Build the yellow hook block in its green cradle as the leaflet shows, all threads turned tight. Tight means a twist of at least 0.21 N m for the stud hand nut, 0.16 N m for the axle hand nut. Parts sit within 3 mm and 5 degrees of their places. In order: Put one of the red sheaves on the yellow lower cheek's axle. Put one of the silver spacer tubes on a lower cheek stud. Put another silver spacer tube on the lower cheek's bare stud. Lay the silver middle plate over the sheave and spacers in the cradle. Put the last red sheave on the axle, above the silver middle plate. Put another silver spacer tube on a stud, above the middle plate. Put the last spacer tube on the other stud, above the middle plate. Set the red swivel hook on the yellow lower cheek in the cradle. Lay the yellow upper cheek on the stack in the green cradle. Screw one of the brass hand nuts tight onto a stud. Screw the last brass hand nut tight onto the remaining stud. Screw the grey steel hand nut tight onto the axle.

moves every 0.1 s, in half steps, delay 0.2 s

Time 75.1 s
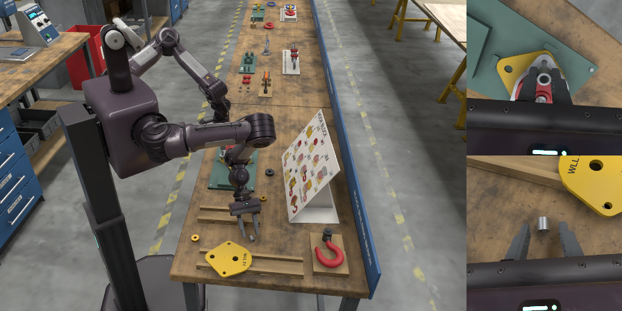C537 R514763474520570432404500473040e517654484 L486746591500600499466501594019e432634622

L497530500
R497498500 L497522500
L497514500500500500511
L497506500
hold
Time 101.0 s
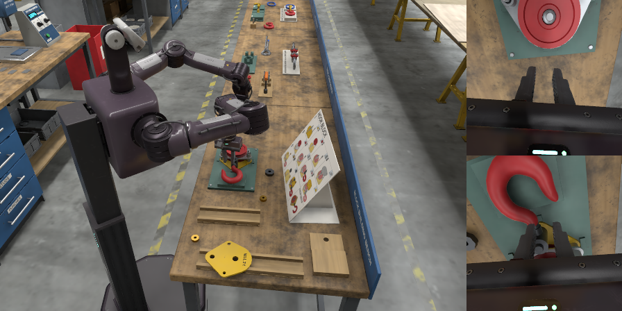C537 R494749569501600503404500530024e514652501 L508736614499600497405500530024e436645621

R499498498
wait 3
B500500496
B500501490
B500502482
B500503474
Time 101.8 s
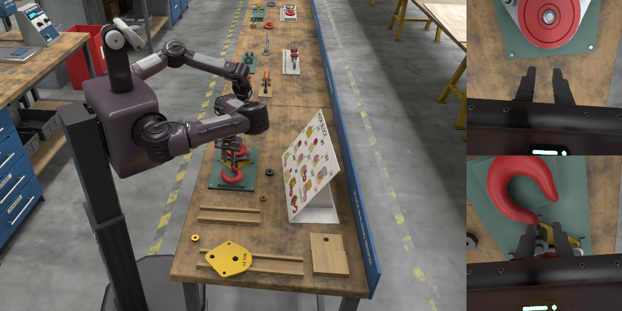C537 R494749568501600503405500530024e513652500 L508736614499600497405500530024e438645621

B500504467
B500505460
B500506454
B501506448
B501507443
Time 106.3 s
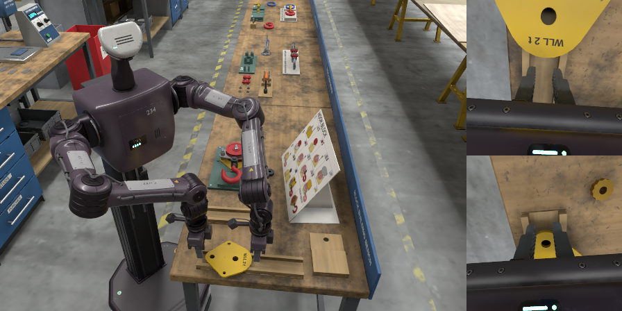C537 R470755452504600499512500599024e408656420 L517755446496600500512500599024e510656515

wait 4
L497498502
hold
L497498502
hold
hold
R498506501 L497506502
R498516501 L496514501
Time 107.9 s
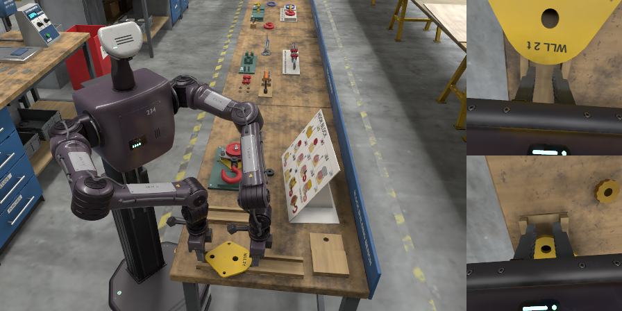C537 R470761452503600499512500599024e409660420 L517760446496600500512500599024e509660514

R510500500 L486500505
R513498500 L484498505
R513498500 L486498505
R514498499 L482498503
R517498500 L478498504
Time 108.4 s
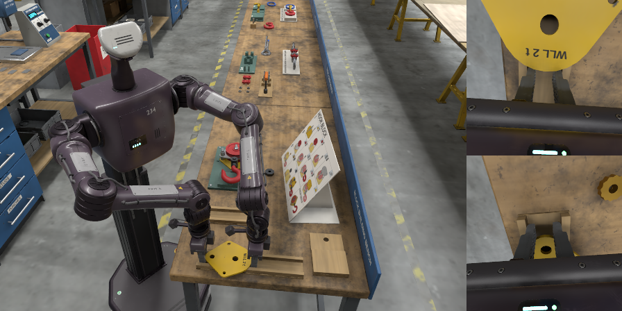C537 R472762452503600499512500599025e411660421 L515761446497600500512500599024e510660514

R520498500 L475498504
R522498499 L472498503
hold
L471500502
hold
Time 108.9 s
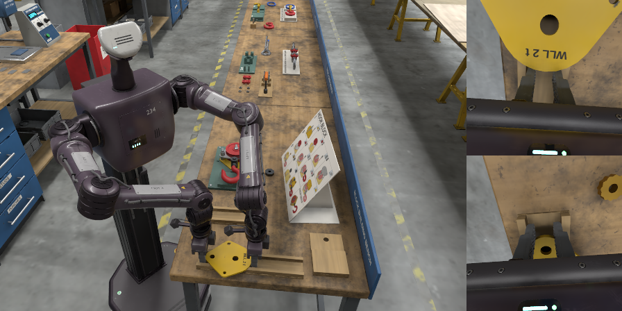C537 R472762452500600500512500599026e412660422 L515761447500600500511500599024e510660514

hold
R522490499 L471492502
R522482499 L470484503500502507500
R518466501e499480498 L468470507
R514452505498496491500e495470496 L465458514500500507500
R509452506500488490500 L461460524500490507500
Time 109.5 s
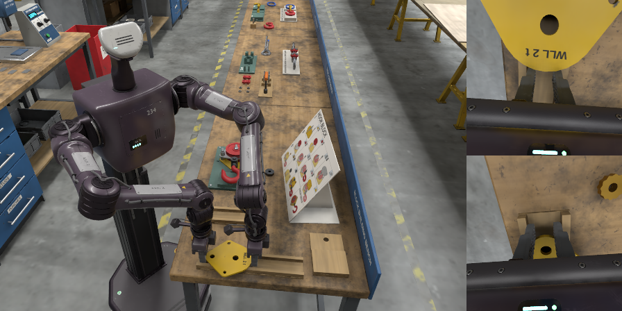C537 R472760452500600500511500599026e412659422 L515759447500600500511500599024e511658516

R505460504501480492500 L457468532500482507500
R506466501500472493500 L456476538500476507500
R507470500500468493500 L454478539500472510500
R506472501501468492500 L451480542500470510500
R505472504500468490500 L450478540499470508500e516492531
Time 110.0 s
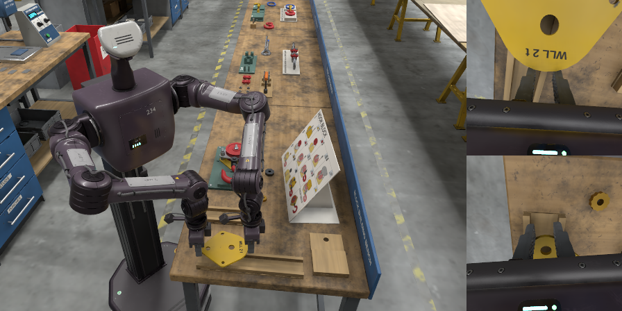C537 R467751451499600500488500599026e408653420 L511751457500600499487501599024e517654525

R508474507500466490500e490478497 L447478540498470507500e512484526
R509474508501468492500e494476499 L448480537498470507500e511484524
R510476510501470492500e496480501 L450482530499474508500e511488522
R512480513503474490500 L450486527499478508500
R514478515503480490500 L456482521498482507500
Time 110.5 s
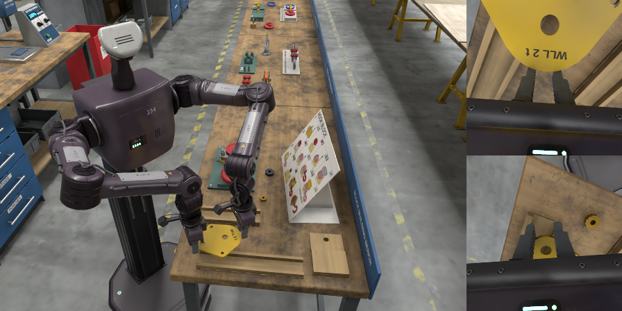C537 R464748451500600500462500592026e405648419 L504747468501600500461501592024e522650534

R512480519504484492500 L456482515496486508500
R512482519504490492500 L460484507
R513484520 L467486500496498508500e498490497
R516486518503498490500 L472490493e498486497
L474492489e496494495
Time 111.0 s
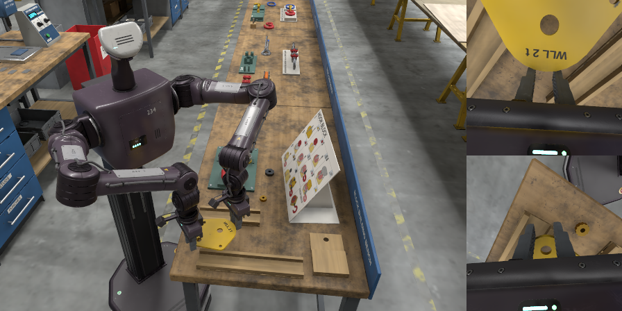C537 R462745452500600501451499587026e404646418 L500745474500600500450500587024e523649539

Le497504492
hold
hold
B500501501
B497506507
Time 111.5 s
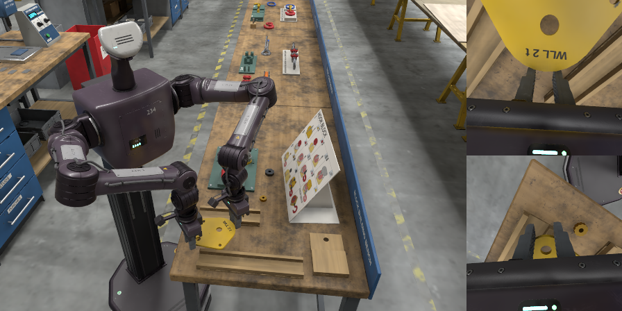C537 R462745452500600500451499587026e403646418 L500745474500600500450500586024e523648538

B492515519
B487527532
B481537545
B476545555
B473551562
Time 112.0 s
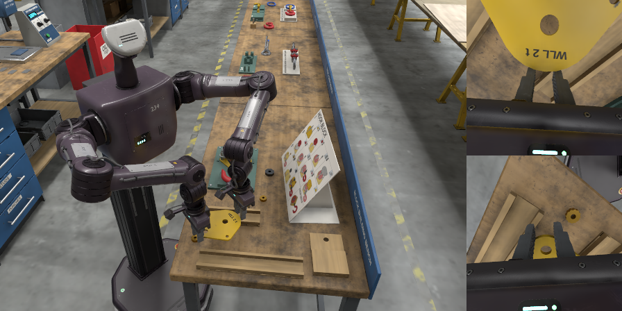C537 R472745468500600501443499582026e418646431 L508745494500600501442499582024e526648561

B471554566
B470555568
L477492480 B470554568
B472552564
B475547558
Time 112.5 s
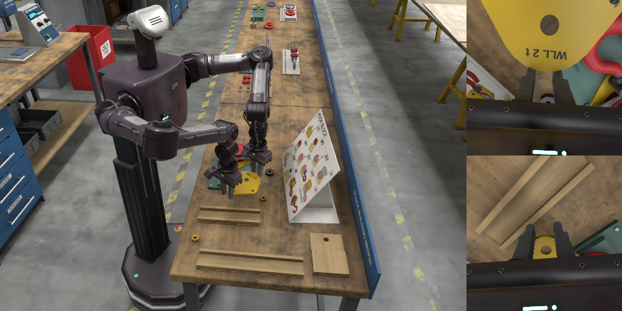C537 R496745523500600500424500565026e452646471 L524745556500600500424500564024e524648624

B479540549
B484530538
B490520526
B496510512
hold
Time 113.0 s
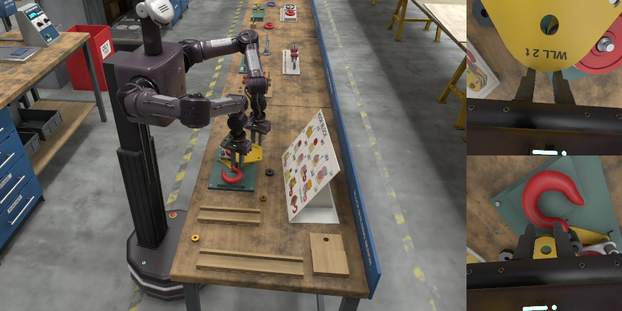C537 R503745563500600500414500551026e469646502 L525745601500600500413500550024e514648665

hold
hold
hold
hold
hold
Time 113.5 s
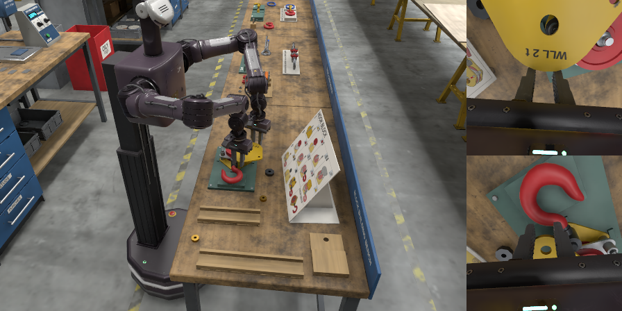C537 R503745561500600500414499551026e469646503 L525745599500600500413500550024e514648667

R511490522
hold
hold
hold
hold
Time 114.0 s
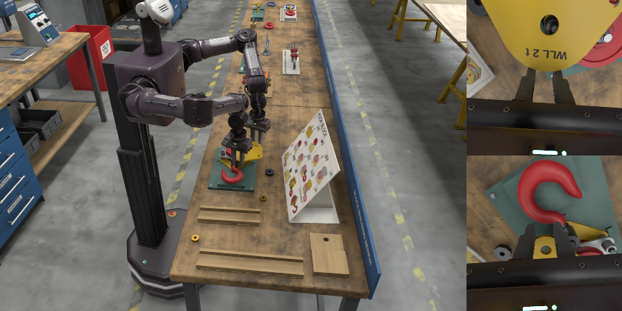C537 R503745562500600500414500551026e470646503 L525745599500600500413500550024e514648667

R505488526506498495500 L479490486
R501486532506494495500 L471488492492498503500
R500482533508488494500 L460486497494490502500
R498480534508480494500 L452484503492482503500e494492522
R499480538508472494500 L442482509492476503500e491480524
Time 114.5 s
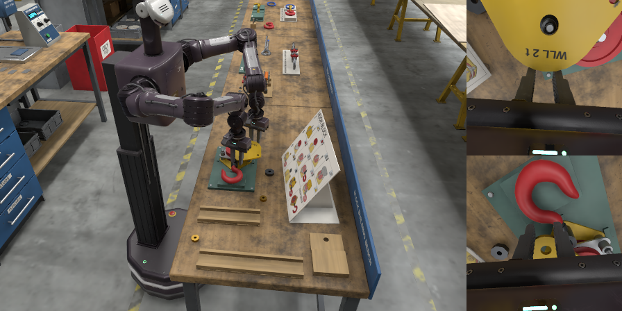C537 R502744563499600500412499547026e470645504 L522744602500600501411500546024e513648670

R497480542506466495500 L437482512492470503500e490486530
R497482542508468497500 L437484510491470502500
R497488542509470496500 L443488508491472502500
R498496541509474496500 L453498500491478502500
R498504537508480497500 L462504493491484502500
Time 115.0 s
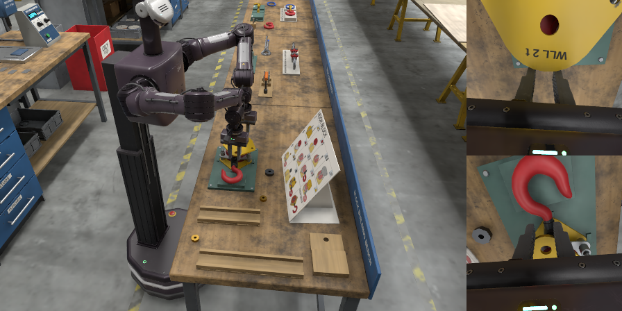C537 R499742568499600500402499522026e471643507 L508742610501600500402500520024e510646678

R500508533508488497500 L476506485492490503500
R502506529509494496500 L487506480
R502500526
L494496475
R501492524
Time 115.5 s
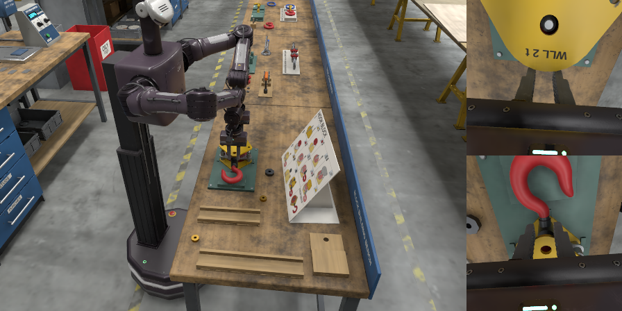C537 R499745570500600500401500512026e472644508 L504745613500600501401500511024e510648680

hold
hold
R502496526509498498500 L495496476
R502502526 L495500476
R500506527 L496504478
R500508527 L495506476
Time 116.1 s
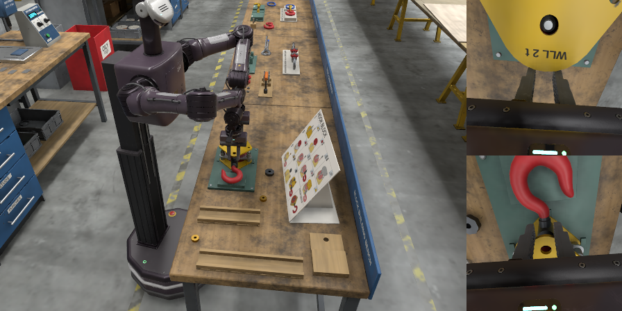C537 R499746570499600500401499512026e473644509 L503746613499600501401499511024e510649680

R501508524 L495508476
R501508524 L495508476
R501508524 L495508476
R501508524 L495506476
R501504524 L495502476
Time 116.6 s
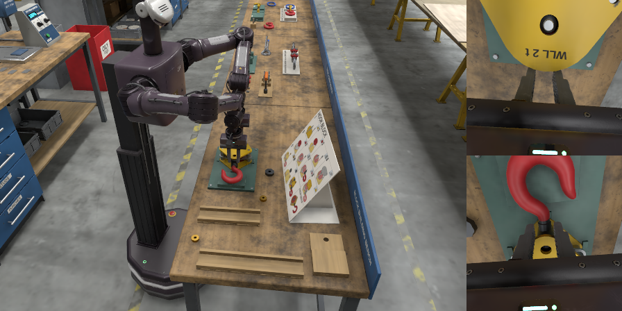C537 R499750570499600500401499512027e474647509 L504750613500600501401499511024e510651680

R501500524508498497503 L495500476492500499505
R502498519 L494498482
R500494513 L495494486494502499500
R498494507504498499500 L496494495496502501500
R497494500502500499500 L497494502498502501500
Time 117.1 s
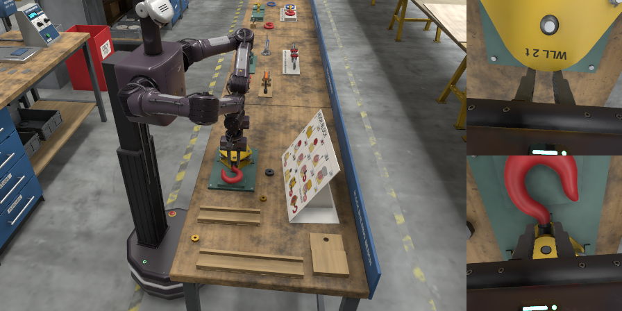C537 R499752570500600500401500512027e473648509 L504751613500600500401500511024e511652679

R496494491 L499494508500500500500
R496494485500500500497 L500494510e496492505
L499496506500500500500
hold
hold
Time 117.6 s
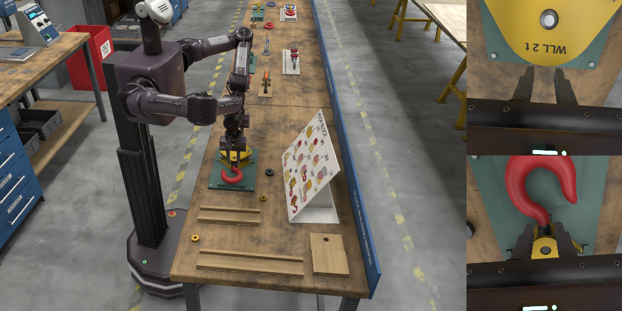C537 R499750568500600501401500511030e473647508 L504750615500600500401500511029e510651681

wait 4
R497498500500500500503
hold
L499500498
hold
hold
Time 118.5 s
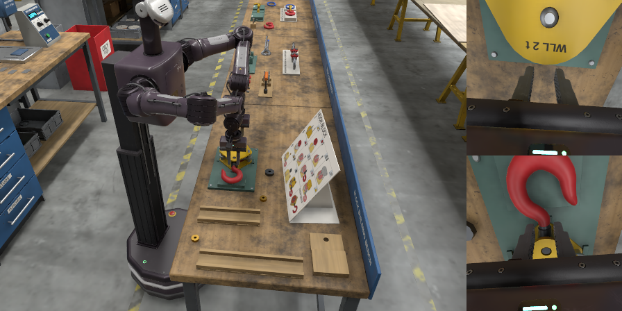C537 R499750568500600501401500511027e473647507 L504750615500600500401500511029e510651681

L497498500
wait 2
R497488500 L497488500
R498478497499500498518e496484498 L498476501
R492476486e489478488 L503472510
R484480472 L512474523
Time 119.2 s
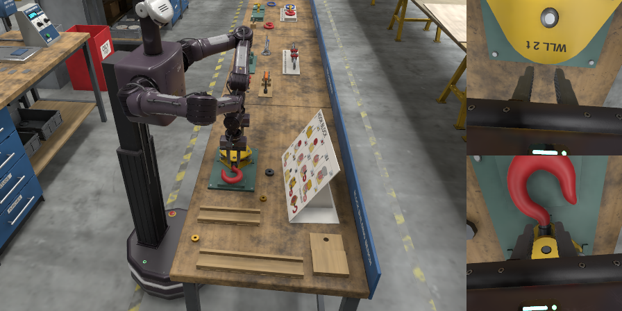C537 R499748568500600500401500511030e472645507 L504748615500600500401500511029e509650682

R476488448500496500500 L522484543
R468496424500492500500 L535494564
R462504409500488500500 L543504578
R460510403500482500500e431496434 L545510584e455506564
R458514401500478500500e424496439 L543514580
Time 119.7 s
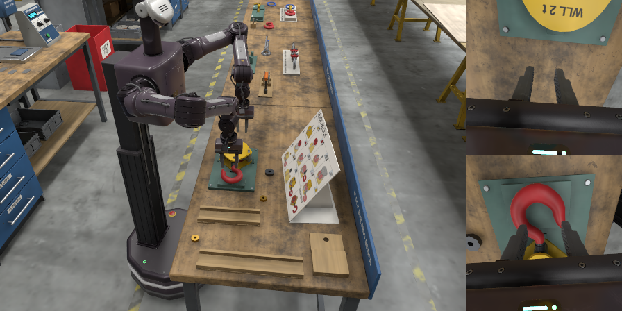C537 R492746552501600500400501506048e461643494 L512745629500600500401500511029e501649697

R458514401500476500500e416516438 L537512570
R457516400498476501500e410530440 L531510554
R457518400498476501500e402536446 L524506542
R460518400500476500500e400536457 L516504528
R459516398500476500500e402530469 L508502517
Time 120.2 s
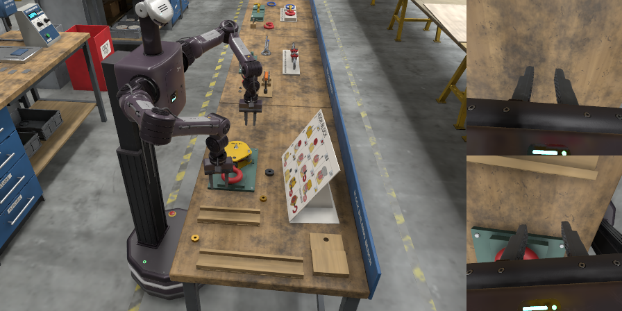C537 R482750524500600500401500484048e436648476 L521748647500600500401500511029e491651708

R458516401499476498500e404534479
R458518401497474500500 L500500503
R458516401497476500500
R461516404500478500500
R464514415500482500500
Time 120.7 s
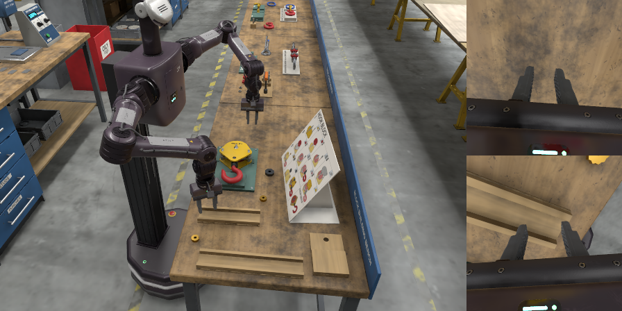C537 R470756494501600500408500460048e409656470 L523749649500600500401500511029e490652709

R466512425500486500500
R474510439497492500500
R481508454497496500500
R487504470
R492500483
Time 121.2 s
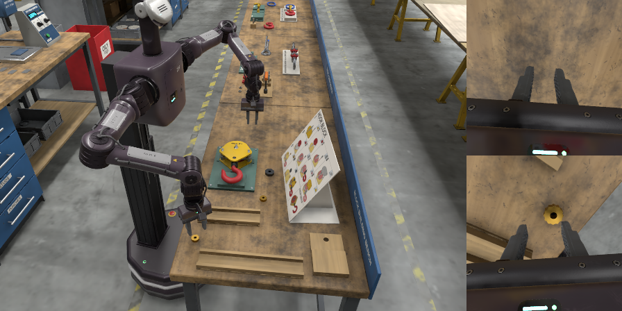C537 R463759476500600500413500452048e396659471 L523749649500600500401500511029e491652709

R495498494
R497498500
hold
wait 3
R501498504 L498500504
hold
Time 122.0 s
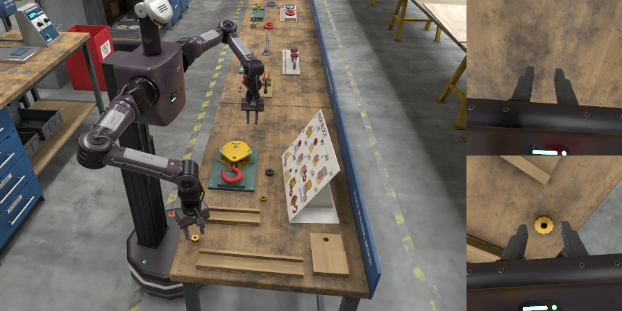C537 R463759474500600500412500452048e395660472 L523749649500600500401500511029e491652709

hold
hold
R497506500
R496514501501500502500
R496522501
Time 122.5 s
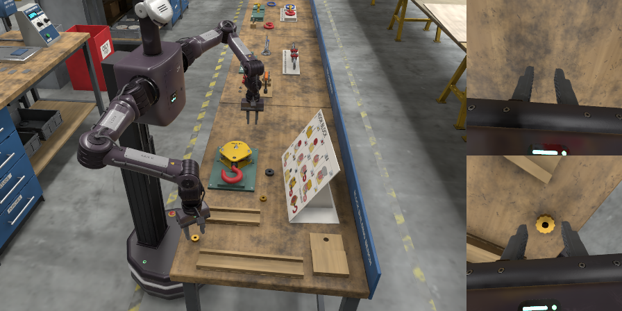C537 R463759475501600500413500452048e395659471 L523749649500600500401500511029e490652709

R498524501500500500471
R498518501
R497510502 L498498501
R498504501
hold
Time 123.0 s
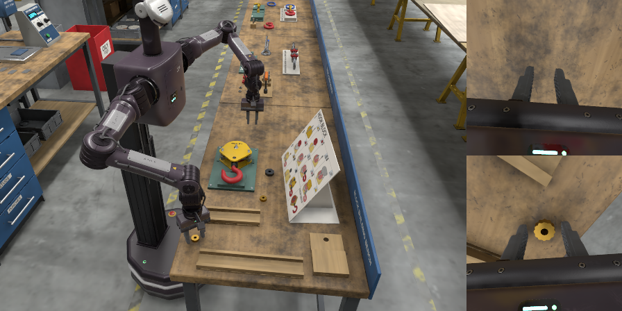C537 R463765475500600500412500452047e398660471 L523749649500600500401500511029e490652709

hold
hold
hold
R498488501
R500476503
R506470515
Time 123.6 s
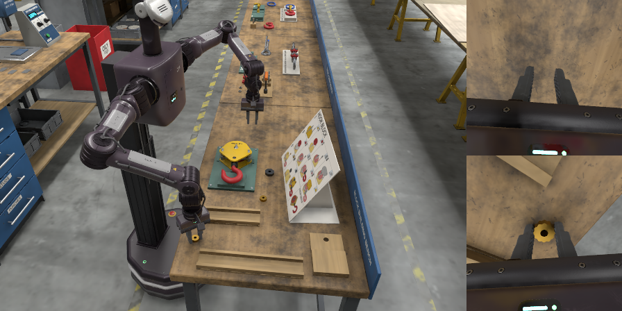C537 R463765475500600500413500452029e398660471 L523749649500600500401500511029e490652709

R511468532500496500500
R525468556500484500500
R536472575500470500500
R543476588500446500500
R544480595500426500500
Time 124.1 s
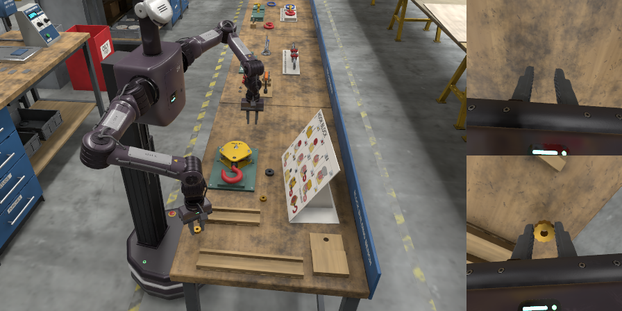C537 R467757484500600500417500444029e402658471 L523749649500600500401500511029e490652709

R541484592500414500500
R538486587501408502500
R538486584500408500500
R540486583502408499500
R538486584502406499500
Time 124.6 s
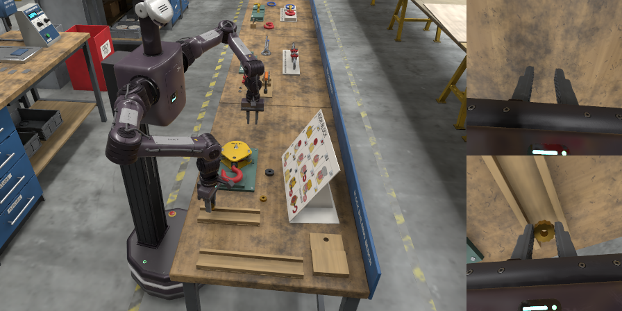C537 R478753508499600500478499402029e424655472 L523749649500600500401500511029e490652709

R539486586500406500500
R539488586500408500500e594480542
R540488583500408500500
R540488583502406499500
R540486583502406499500
